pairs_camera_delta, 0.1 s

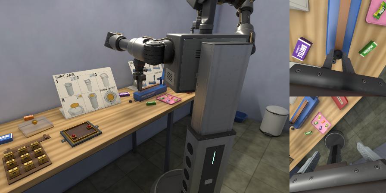R 380 -388 1147, -1 92 39, 97 -9 23, 110. L -43 -70 1344, -1 92 39, 63 31 -71, 24. Base. Camera 563, 1 -92 -39

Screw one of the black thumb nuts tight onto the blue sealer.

R: position x=+0 y=+0 z=+0 | L: position x=+0 y=-1 z=+0 rotation rx=-0.2 ry=+28.6 rz=+12.1 grip=-24 | base forward=+0 left=+0 turn_left=+0.0
